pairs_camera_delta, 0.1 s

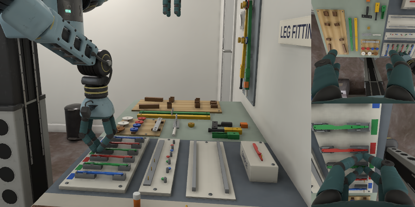R -151 112 795, 1 97 23, -99 -2 13, 0, tips 19 -7 131, 19 7 131, -19 8 131, -19 -7 131. L 58 -322 1038, 1 97 23, -13 23 -97, 112, tips 19 66 131, 19 -66 131, -19 -66 131, -19 66 131. Base. Camera 316, -1 -97 -23

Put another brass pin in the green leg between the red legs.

R: position x=-1 y=+0 z=+1 thumb thumb_x=+0 thumb_y=+1 thumb_z=+0 index index_x=+0 index_y=-2 index_z=-1 middle middle_x=+0 middle_y=-2 middle_z=-1 ring ring_x=+0 ring_y=+2 ring_z=-1 | L: position x=+0 y=+0 z=+0 | base forward=+0 left=+0 turn_left=+0.0
